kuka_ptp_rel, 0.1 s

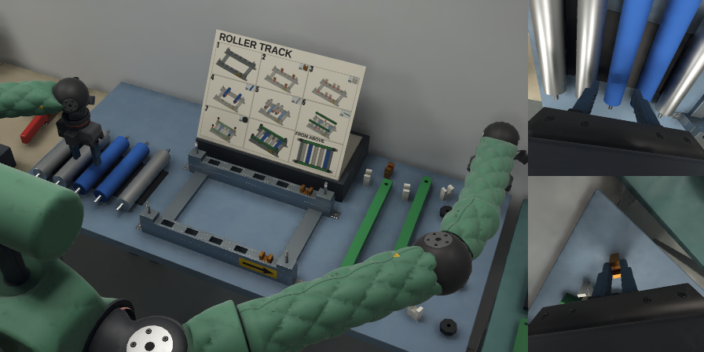R joints 97 48 -111 51 -76 80 -142, 966 -645 35, 1 0 -100, -61 -79 0, 16. L joints 97 69 -97 124 -88 88 -124, 623 344 88, 0 0 -100, 1 -100 0, 57. Torso joints 592. Base. Camera -390 -682 1322, 65 32 -69, 43 -90 -1

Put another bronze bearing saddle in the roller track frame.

R: PTP_REL {A1 0.54, A2 0.20, A3 0.05, A4 0.50, A5 -0.13, A6 0.45, A7 0.30}
R: GRIP(0.2)
